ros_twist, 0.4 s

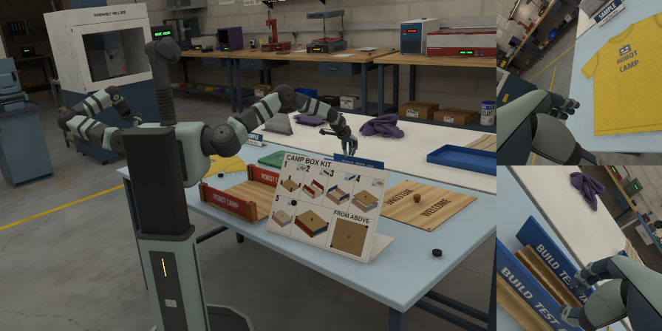R 524 -622 922, 0 0 -100, 88 -47 0, 25, tips 12 21 104, 20 58 105, 5 57 105, -8 34 55. L 423 365 1061, -1 0 -100, -100 -5 1, 81, tips 13 10 103, 18 -89 104, 3 -89 105, -11 -90 102. Base. Camera -1426 -788 1613, 89 30 -34, 28 -96 -10

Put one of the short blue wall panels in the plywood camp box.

right_twist: {linear: {x: 0.000, y: 0.002, z: -0.011}, angular: {x: 0.00, y: 0.00, z: 0.00}}
right_gripper: {position: 0.025}
right_thumb: {thumb_x: 0.000, thumb_y: 0.000, thumb_z: 0.000}
right_index: {index_x: 0.000, index_y: 0.000, index_z: 0.000}
right_middle: {middle_x: 0.000, middle_y: 0.000, middle_z: 0.000}
right_ring: {ring_x: 0.000, ring_y: 0.000, ring_z: 0.000}
left_twist: {linear: {x: 0.000, y: 0.000, z: 0.000}, angular: {x: 0.00, y: 0.00, z: 0.00}}
left_gripper: {position: 0.081}
left_thumb: {thumb_x: 0.000, thumb_y: 0.000, thumb_z: 0.000}
left_index: {index_x: 0.000, index_y: 0.000, index_z: 0.000}
left_middle: {middle_x: 0.000, middle_y: 0.000, middle_z: 0.000}
left_ring: {ring_x: 0.000, ring_y: 0.000, ring_z: 0.000}
cmd_vel: {linear: {x: 0.000, y: 0.000}, angular: {z: 0.000}}
